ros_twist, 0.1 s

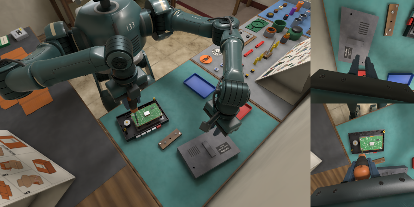R 417 -44 208, -3 -1 -100, -21 98 0, 32. L 580 190 111, 0 0 -100, -100 -7 0, 18. Base. Camera 756 -77 676, -53 18 -83, 39 92 -5

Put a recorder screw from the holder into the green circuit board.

right_twist: {linear: {x: -0.002, y: 0.000, z: -0.005}, angular: {x: -0.01, y: -0.01, z: -1.24}}
right_gripper: {position: 0.001}
left_twist: {linear: {x: 0.000, y: 0.000, z: 0.000}, angular: {x: 0.00, y: 0.00, z: 0.00}}
left_gripper: {position: 0.018}
cmd_vel: {linear: {x: 0.000, y: 0.000}, angular: {z: 0.00}}
